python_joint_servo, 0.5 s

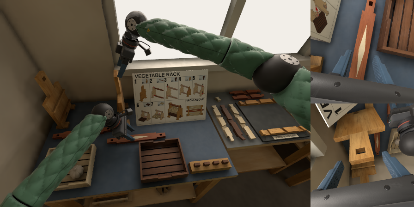R joints 98 -5 -86 50 -72 75 -35, 930 319 331, 1 44 -90, -100 2 0, 85. L joints 53 58 -57 103 97 -77 -59, 747 308 56, -4 -50 -86, -100 8 0, 47. Torso joints 640. Camera 327 294 711, 67 -17 -72, -22 -98 2
right.servo_j([1.705, -0.079, -1.506, 0.873, -1.253, 1.313, -0.605])
right.gripper.move(0.085)
left.servo_j([0.931, 1.021, -1.000, 1.790, 1.695, -1.351, -1.025])
left.gripper.move(0.047)
torso.move(0.640)

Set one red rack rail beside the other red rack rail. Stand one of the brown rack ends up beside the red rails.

right.servo_j([1.660, -0.120, -1.524, 0.831, -1.275, 1.270, -0.625])
left.servo_j([0.918, 1.003, -1.032, 1.778, 1.672, -1.313, -1.029])
